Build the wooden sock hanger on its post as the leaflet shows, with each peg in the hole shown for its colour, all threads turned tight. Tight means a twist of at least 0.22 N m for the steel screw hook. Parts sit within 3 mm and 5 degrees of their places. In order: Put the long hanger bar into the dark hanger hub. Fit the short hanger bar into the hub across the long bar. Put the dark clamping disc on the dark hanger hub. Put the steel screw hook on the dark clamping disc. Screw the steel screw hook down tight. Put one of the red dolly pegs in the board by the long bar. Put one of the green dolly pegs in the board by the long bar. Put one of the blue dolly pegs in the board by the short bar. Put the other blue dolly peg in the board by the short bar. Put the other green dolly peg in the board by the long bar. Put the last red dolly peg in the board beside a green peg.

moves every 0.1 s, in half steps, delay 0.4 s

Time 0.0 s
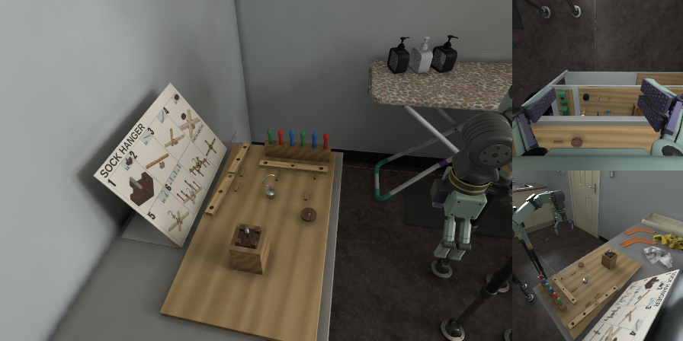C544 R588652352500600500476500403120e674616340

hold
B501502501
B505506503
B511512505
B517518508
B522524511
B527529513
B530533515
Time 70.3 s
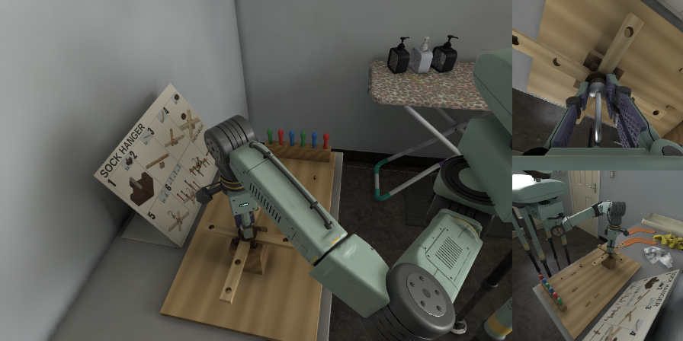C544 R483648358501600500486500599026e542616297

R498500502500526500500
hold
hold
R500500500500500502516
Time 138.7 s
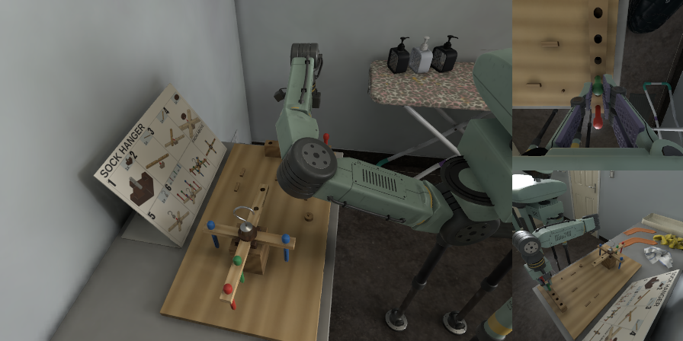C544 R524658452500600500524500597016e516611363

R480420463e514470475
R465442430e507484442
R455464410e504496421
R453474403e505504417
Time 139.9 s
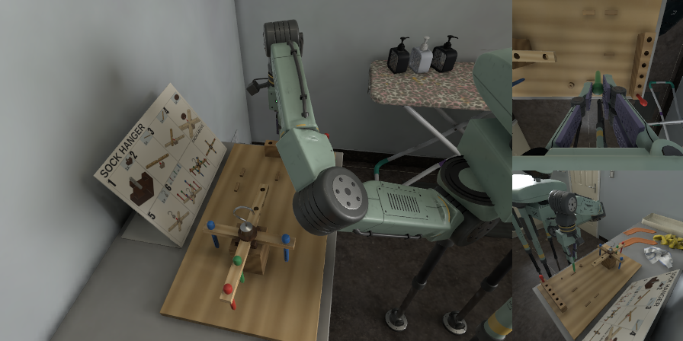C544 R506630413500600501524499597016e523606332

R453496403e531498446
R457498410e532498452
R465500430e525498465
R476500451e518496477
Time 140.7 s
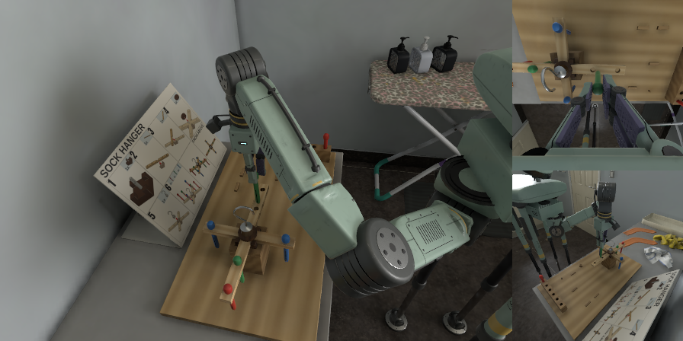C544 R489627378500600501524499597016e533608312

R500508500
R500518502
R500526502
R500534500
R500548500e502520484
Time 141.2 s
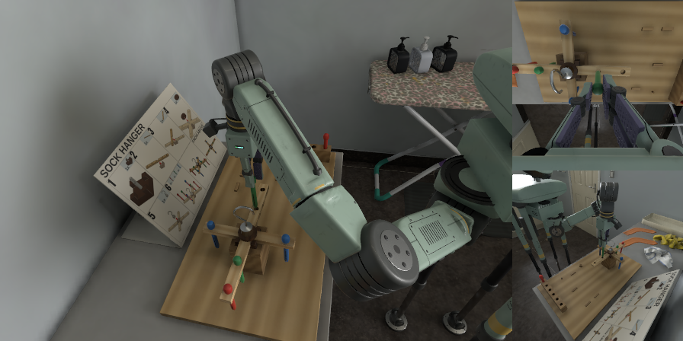C544 R488627376500600500524500597016e534608310

R500564500e511512480
R500570500e515504479
R502566500e511512480
R500554500e504518484
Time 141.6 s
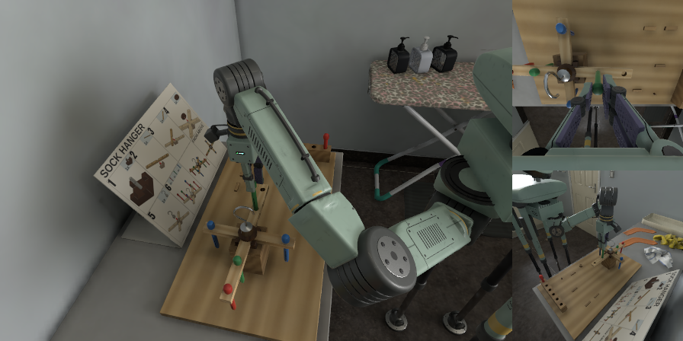C544 R488633376500600500524500597016e533612308

R500538500
R500518500
hold
R500500500
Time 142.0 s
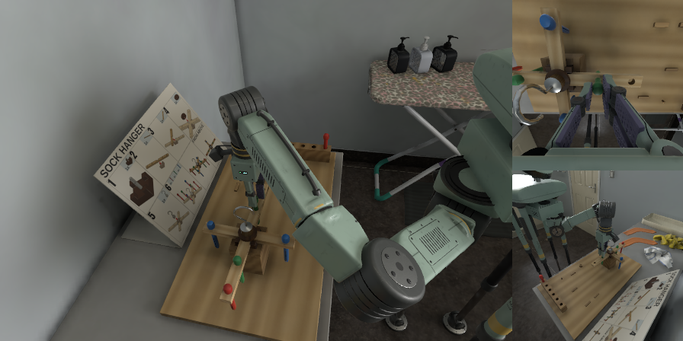C544 R488648376500600500524500597016e535614304

hold
R500500500500500500514
hold
hold
hold
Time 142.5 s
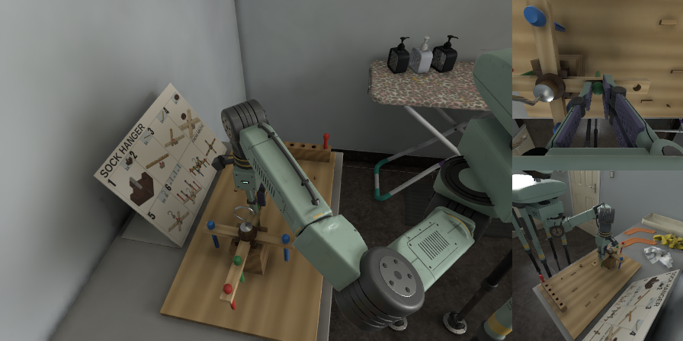C544 R488651376500600500524500597016e535616304

hold
hold
R500478500
R503456503500500500506
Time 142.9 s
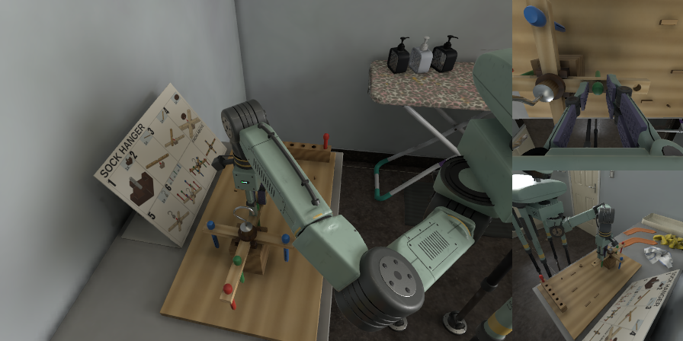C544 R488651376500600500524500597030e535616304

R517440522e501464521
R533444543e499458531
R550466567e492466535
R562496580e486478536
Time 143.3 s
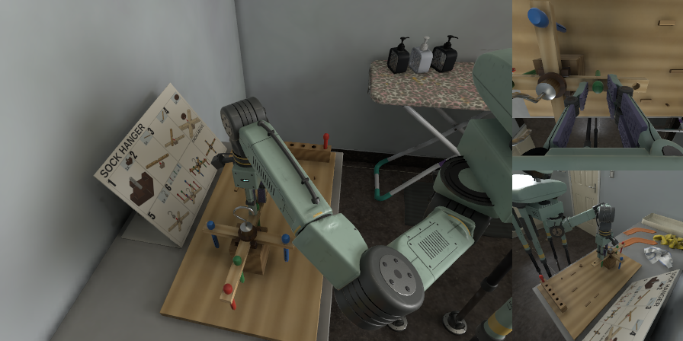C544 R488647377500600500524500597030e535614305

R565510585e483482539
R566512587e481480545
R566514587e478486550
R568514587e464506559
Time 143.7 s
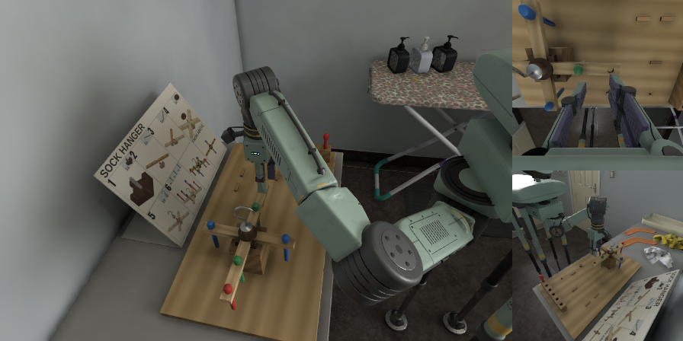C544 R497640389500600500524500597036e534607311

R566514587e462508565
R568512589e461512573
R568512587e463512582
R566514587e473502582
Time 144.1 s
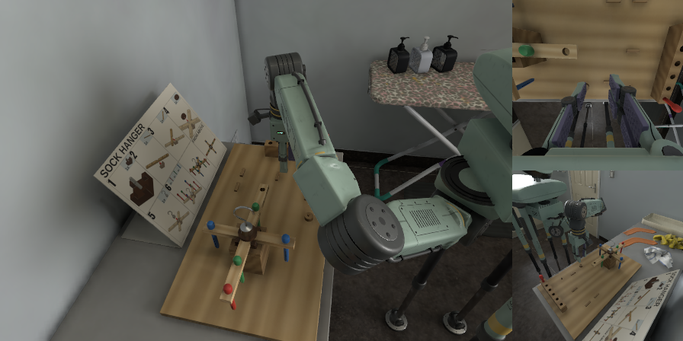C544 R510642405499600499524501597036e531604319

R566514587e475506591
R568512587e476512595
R565512585
R560514577
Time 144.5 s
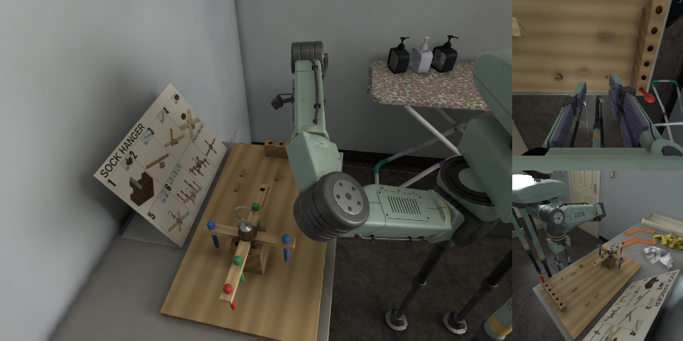C544 R525645426500600500524500597036e521606339

R543516555
R523520532e494514536
R507514514e493518515
hold
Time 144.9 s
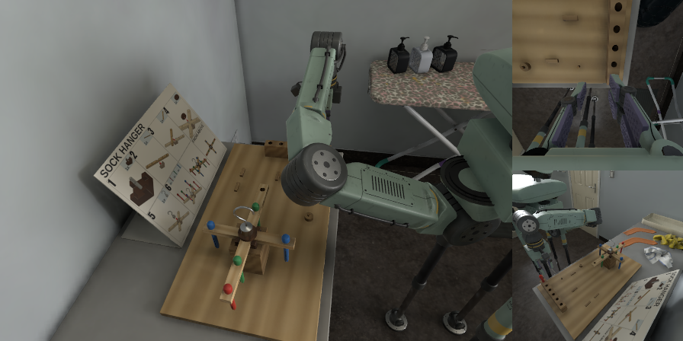C544 R539648444500600499524501597036e518606358

R500500500
hold
R500504500500500500495
R500516500
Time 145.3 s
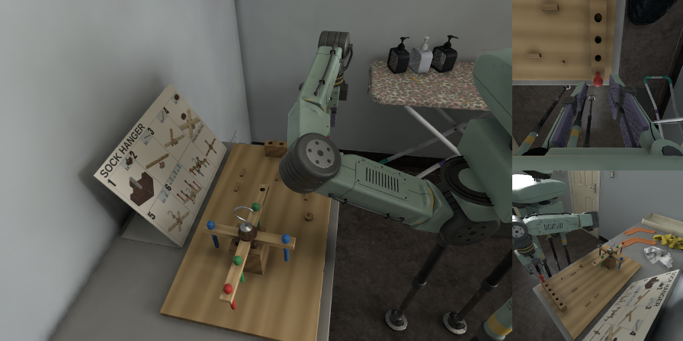C544 R542651448500600500524500597036e517609363

R500530500
R500536500
R500532500
R500518500
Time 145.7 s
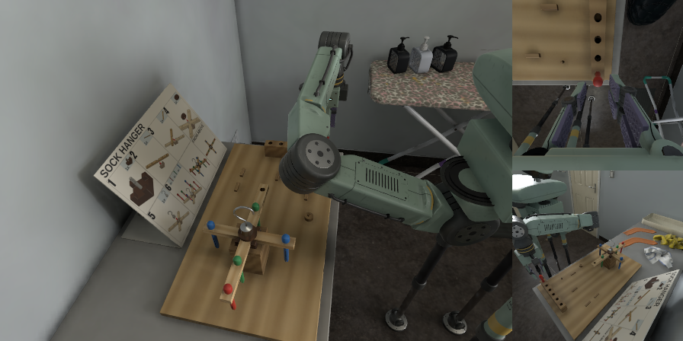C544 R542651448500600500524500597034e517609363

hold
R500500500
R500500500500500500469
hold
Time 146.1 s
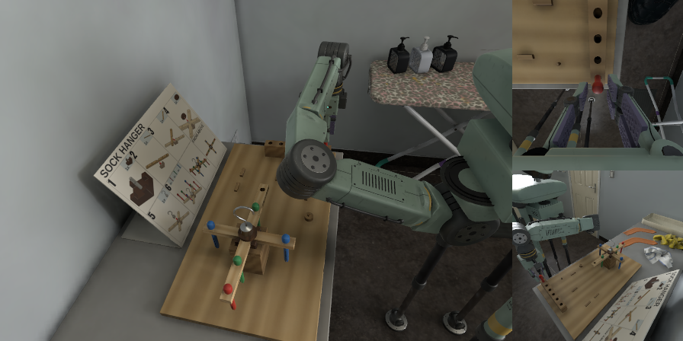C544 R542658448500600500524500597031e516612363

hold
hold
hold
hold
hold
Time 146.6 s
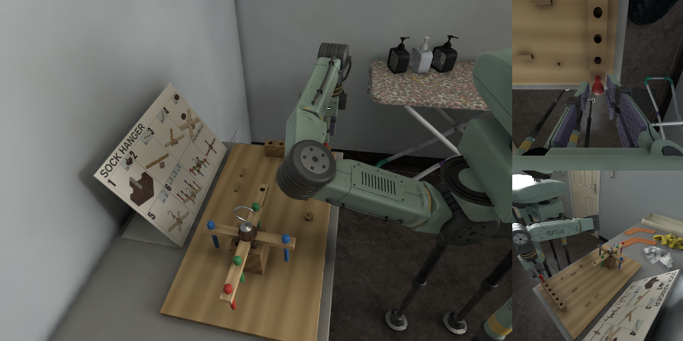C544 R542658448500600500524500597023e516612363

hold
hold
hold
R500478500e506484499
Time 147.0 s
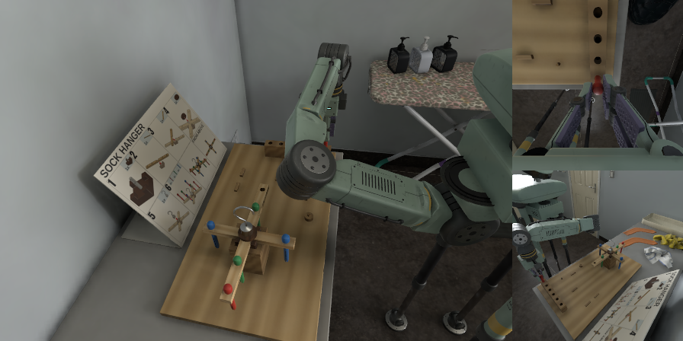C544 R542658448500600500524500597016e516612363

R498452500e511474498
R495424495e515468499
R489412485e516468491
R464430459e509482463
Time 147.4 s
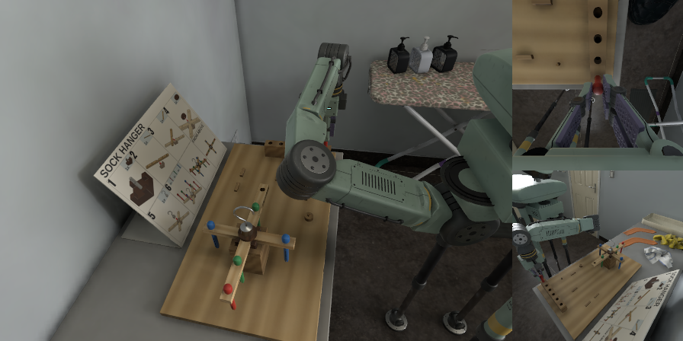C544 R542658448500600500524500597016e516612363

R440458433e499502434
R425474417e496514419
R425480417e499516422
R423478415e505516425
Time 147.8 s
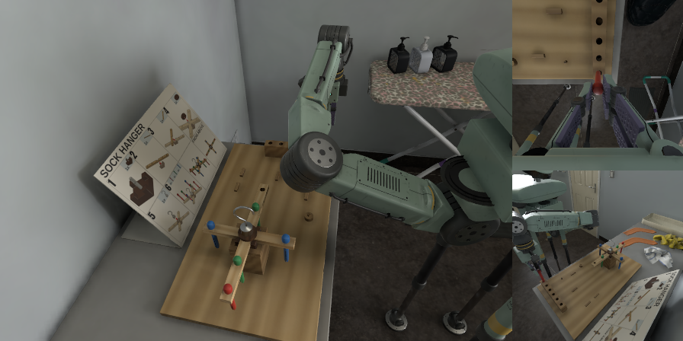C544 R540642446500600500524500597016e519606360

R425478417e507516432
R423478417e511510435
R427478417e526488432
R425478415e529486435
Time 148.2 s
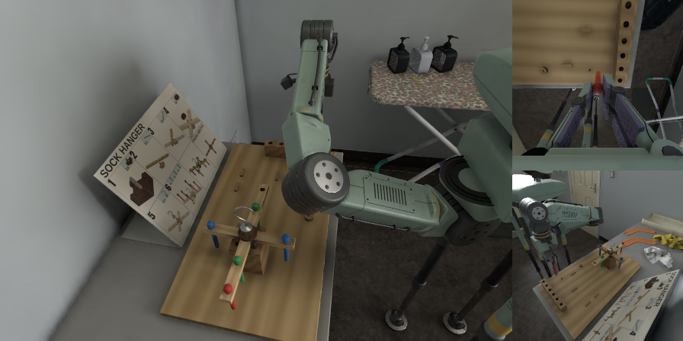C544 R525636429500600501524499597016e519609343

R427476416e522496448
R426478419e520498457
R435482428e523490464
R449490443e518490473
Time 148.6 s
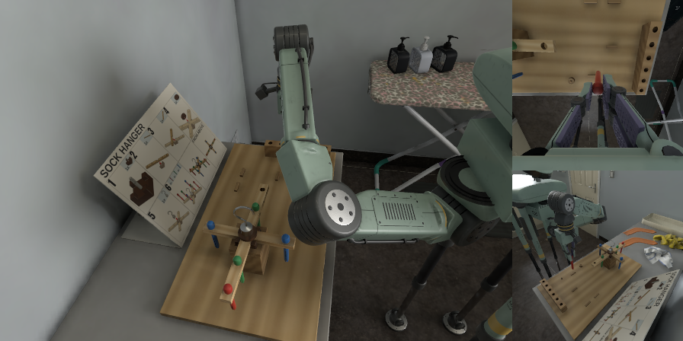C544 R511632414500600501524499597016e521609332

R466496461e512494482
R483502484
R495502497
hold
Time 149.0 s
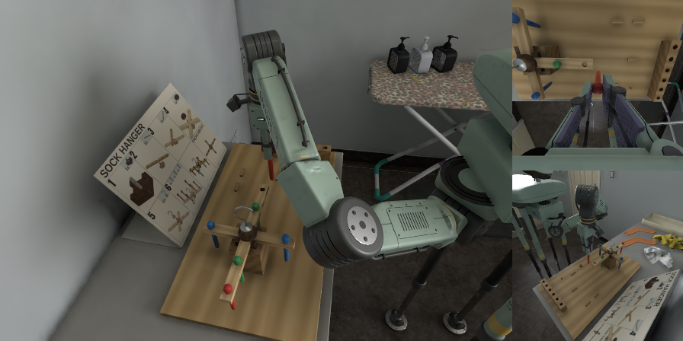C544 R497628397500600500524500597016e526608323

hold
hold
R500508500
R498518500
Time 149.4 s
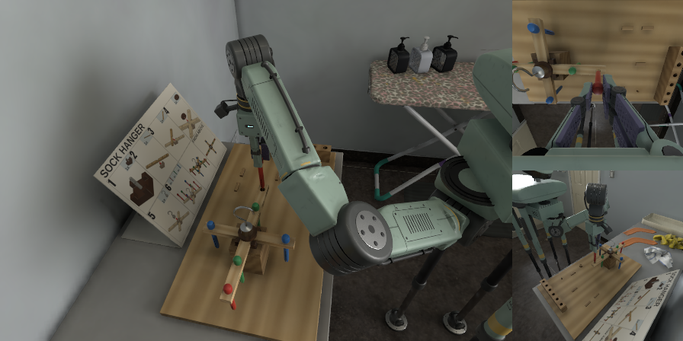C544 R492627392500600500524500597015e528608320

R498526500
R500532500
R502548500e497520485
R502562500e507512477
R500570500e515504473
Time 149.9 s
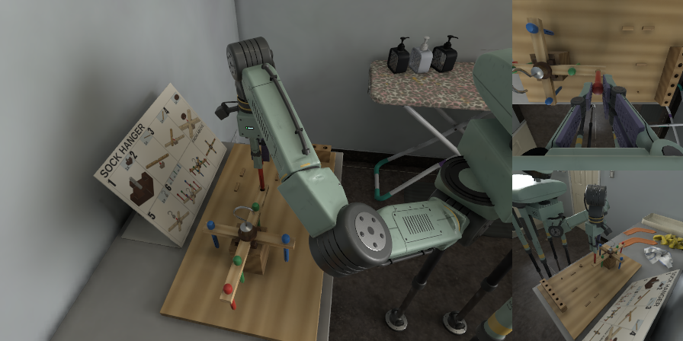C544 R492630392500600500524500597015e527610319

R500568500e507512479
R500556500e499520485
R500540500e498518491
R500518500
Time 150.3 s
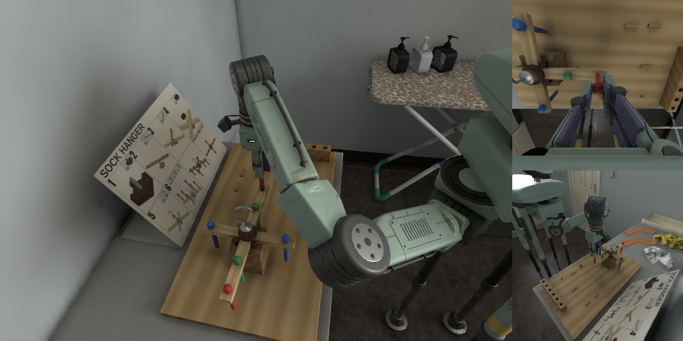C544 R492641392500600500524500597015e528612315

hold
hold
R500500500
R500500500500500500514
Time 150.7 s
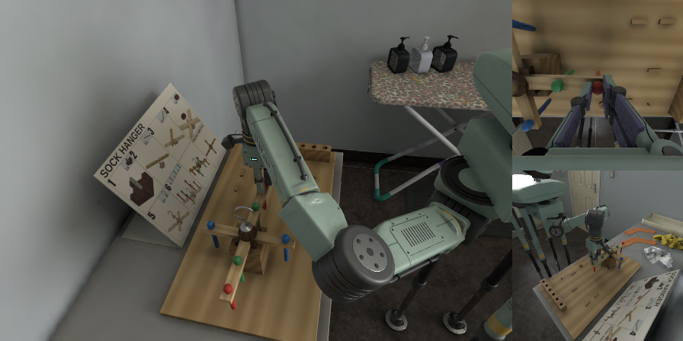C544 R492651392500600500524500597015e528615313

hold
hold
hold
hold
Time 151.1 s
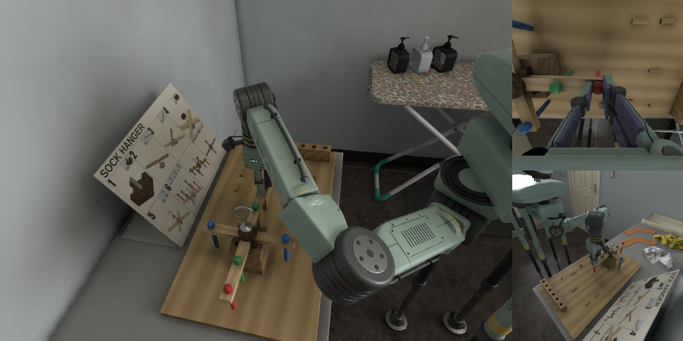C544 R492651392500600500524500597016e528616313

hold
R500484500
R504466501500500500520
R521452509
R541450518e508470510
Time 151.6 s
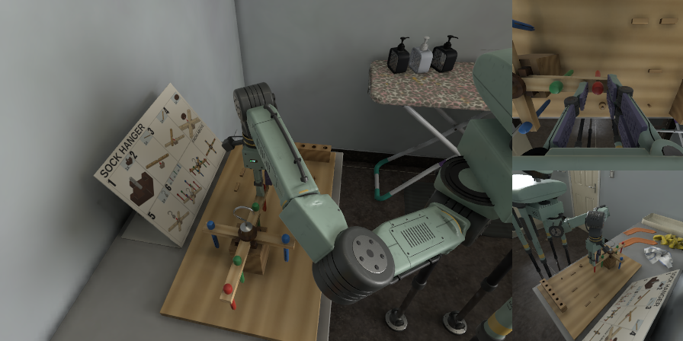C544 R492651392500600500524500597030e528616313

R560454526e512464511
R571460529e512464511
R573466529e512468511
R564468525
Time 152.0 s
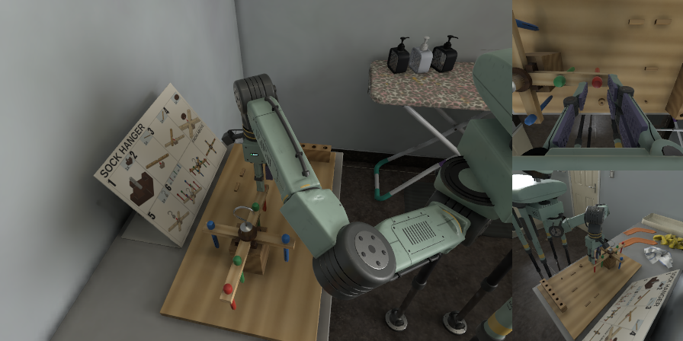C544 R494645393500600500524500597034e528613314

R551476520
R534484514
R517492508
hold
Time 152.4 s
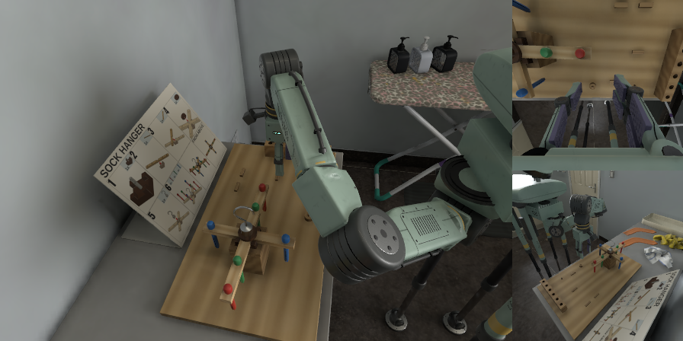C544 R509636399499600500524500597050e531604317

hold
hold
hold
hold
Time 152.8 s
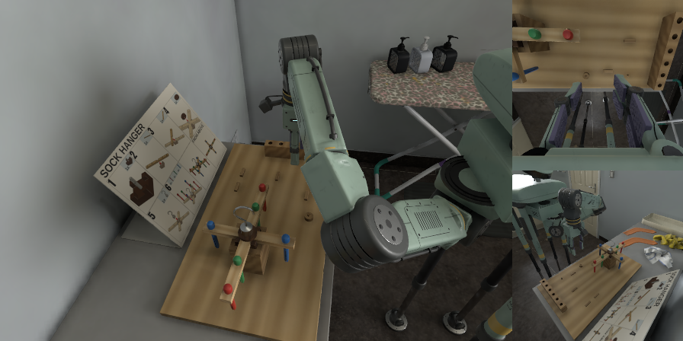C544 R515632402499600500524500597050e532603319

hold
hold
hold
hold
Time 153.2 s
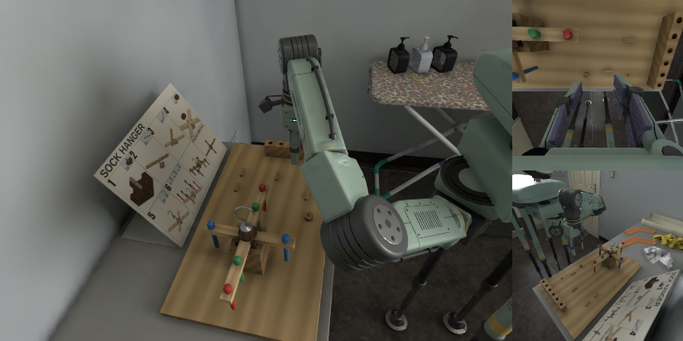C544 R515632402500600500524500597050e532603319

hold
hold
hold
hold
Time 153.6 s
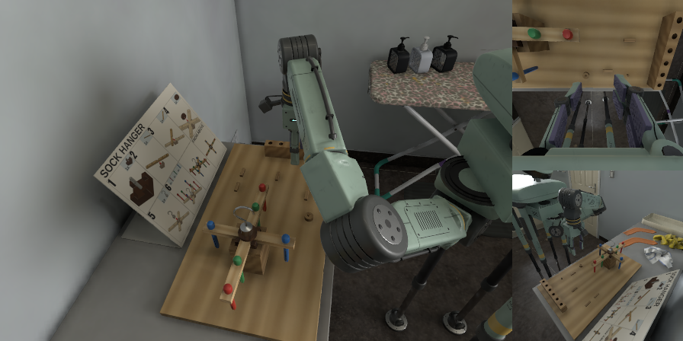C544 R515633402500600500524500597050e532603319

done
